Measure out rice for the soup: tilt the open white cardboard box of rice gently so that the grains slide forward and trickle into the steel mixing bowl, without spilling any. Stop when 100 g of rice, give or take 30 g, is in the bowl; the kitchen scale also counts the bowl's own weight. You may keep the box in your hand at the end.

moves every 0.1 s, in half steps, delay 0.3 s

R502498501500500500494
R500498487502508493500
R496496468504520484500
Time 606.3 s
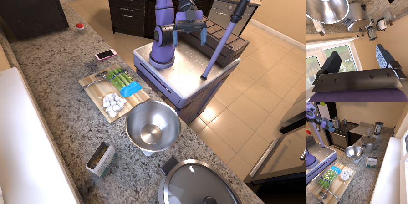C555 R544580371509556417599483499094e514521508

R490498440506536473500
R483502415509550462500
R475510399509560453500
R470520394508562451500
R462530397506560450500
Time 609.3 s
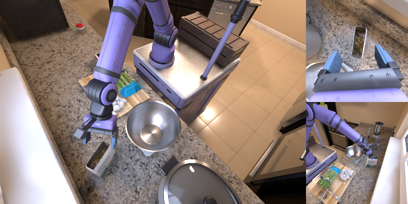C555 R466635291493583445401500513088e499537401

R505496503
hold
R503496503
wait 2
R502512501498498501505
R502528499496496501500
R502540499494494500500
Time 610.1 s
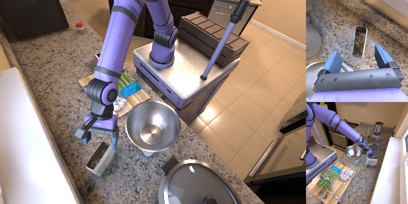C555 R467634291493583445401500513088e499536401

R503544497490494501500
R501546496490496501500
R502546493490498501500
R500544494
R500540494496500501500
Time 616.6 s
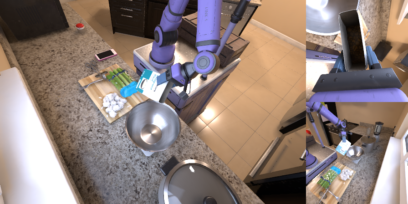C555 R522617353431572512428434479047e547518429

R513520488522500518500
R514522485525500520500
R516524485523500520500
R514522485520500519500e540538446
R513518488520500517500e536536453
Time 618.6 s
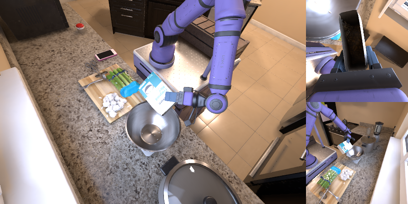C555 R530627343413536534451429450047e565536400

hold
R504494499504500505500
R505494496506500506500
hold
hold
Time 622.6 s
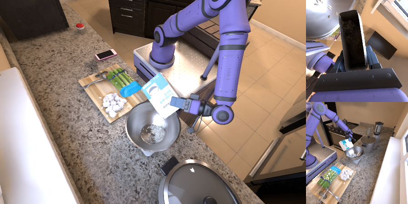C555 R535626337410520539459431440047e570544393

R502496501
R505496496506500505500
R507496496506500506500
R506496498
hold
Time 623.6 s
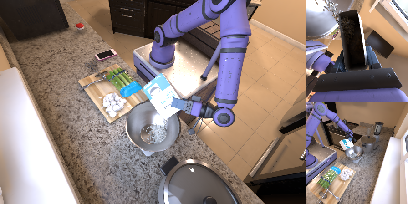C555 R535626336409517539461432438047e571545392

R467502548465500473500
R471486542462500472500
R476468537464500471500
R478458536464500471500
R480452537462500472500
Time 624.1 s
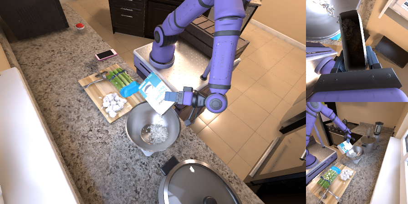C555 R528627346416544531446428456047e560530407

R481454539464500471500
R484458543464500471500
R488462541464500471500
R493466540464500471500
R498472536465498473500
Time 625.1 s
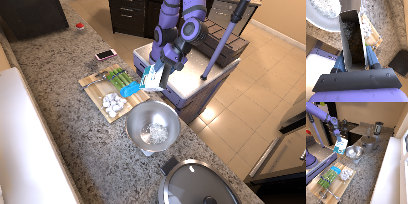C555 R520609365457588480410456498047e531511465

R502496506491500492500
hold
hold
hold
R502498501498500501500
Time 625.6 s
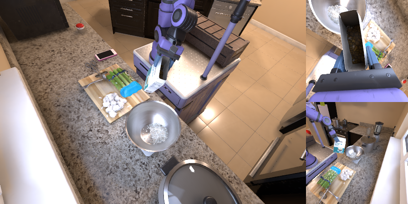C555 R520608368469589466405468504047e528511474

hold
hold
hold
hold
hold
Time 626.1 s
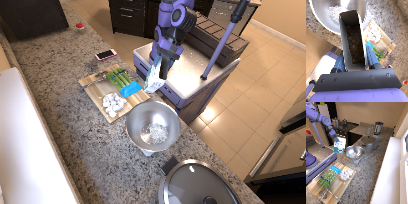C555 R520608368469589466405468505047e528511474

hold
hold
hold
hold
hold
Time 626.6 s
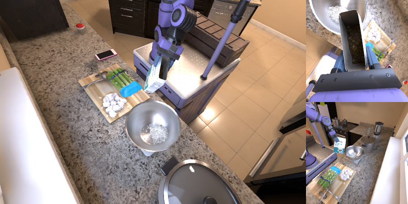C555 R520608368469589466405468505047e528511474

hold
hold
hold
hold
hold
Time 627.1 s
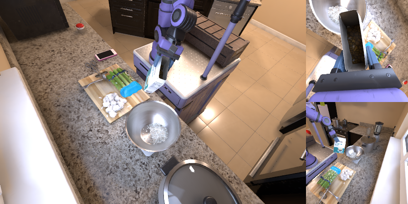C555 R520608368469589466405468505047e528511474

hold
hold
hold
hold
hold
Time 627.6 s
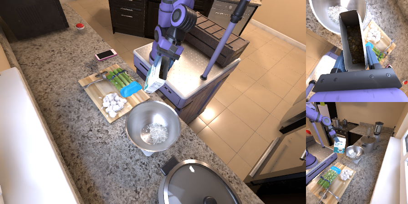C555 R520608368469589466405468505047e528511474

done
